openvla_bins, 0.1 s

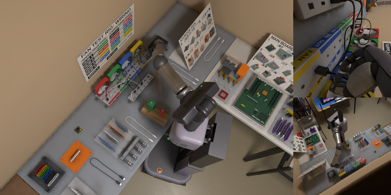R -42 -273 1785, -49 -3 87, -61 72 -32, 7, tips 14 25 90, 15 54 92, 5 36 62, -8 34 57. Base. Camera 2443, 5 -36 -93

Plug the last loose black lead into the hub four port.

130 124 114 121 138 133 22 128 128 128 128 128 128 128 128 128 128 128 128 128 128 128
